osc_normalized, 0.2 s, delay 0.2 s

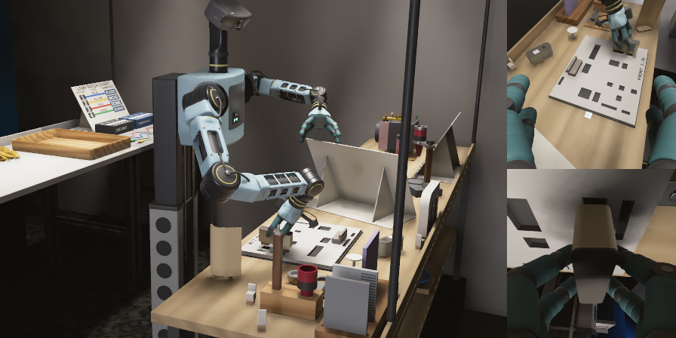R 294 -160 31, -48 15 -86, -15 -98 -9, 21, tips 19 -18 131, 19 20 131, -19 19 131, -19 -19 130. L 364 243 274, 16 -83 -53, -98 -19 0, 112, tips 19 66 131, 19 -66 131, -19 -66 131, -19 66 131. Base. Camera 680 -2048 743, -23 94 -25, 97 24 2

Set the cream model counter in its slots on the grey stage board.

[0.007, -0.005, -0.017, 0.000, 0.000, 0.000, 0.88, 0.000, 0.000, 0.000, 0.000, 0.000, 0.000, 0.000, 0.000, 0.000, 0.000, 0.000, 0.000, 0.000, 0.000, 0.000, 0.000, 0.000, 0.000, -1.00, 0.000, 0.000, 0.000, 0.000, 0.000, 0.000, 0.000, 0.000, 0.000, 0.000, 0.000, 0.000, 0.000, 0.000, 0.000]
